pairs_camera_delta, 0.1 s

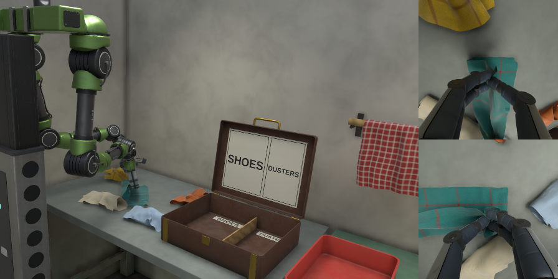R -375 226 1820, 15 95 28, 26 24 -94, 0, tips 0 -6 145, 12 5 147, -12 6 146. L -442 175 2016, 6 97 24, 99 -8 9, 0, tips 0 9 145, 12 -3 147, -12 -4 145. Base. Camera 1532, 5 -97 -23

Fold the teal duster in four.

R: position x=+9 y=+14 z=+6 rotation rx=-1.1 ry=+0.6 rz=+4.0 thumb thumb_x=+0 thumb_y=+13 thumb_z=-6 index index_x=+0 index_y=-11 index_z=-5 middle middle_x=+0 middle_y=-9 middle_z=-4 | L: position x=+13 y=+14 z=+5 rotation rx=-0.3 ry=+1.0 rz=+2.1 thumb thumb_x=+0 thumb_y=-12 thumb_z=-5 index index_x=+0 index_y=+10 index_z=-5 middle middle_x=+0 middle_y=+7 middle_z=-3 | base forward=+0 left=+0 turn_left=+0.0
